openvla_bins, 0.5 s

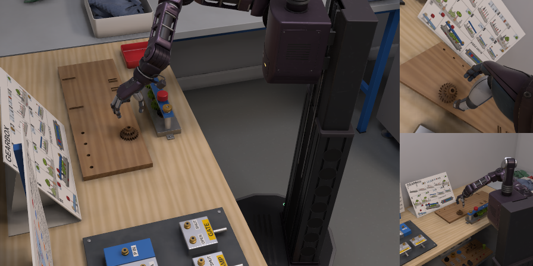R -218 -66 1645, -2 76 65, -95 18 -24, 56, tips 12 5 105, 19 73 105, 5 73 105, -9 34 55, -18 33 49. Base. Camera 1131, 3 -76 -65

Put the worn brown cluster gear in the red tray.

126 148 142 128 128 128 176 128 128 128 128 128 128 128 128 128 128 128 128 128 128 128 128 128 128
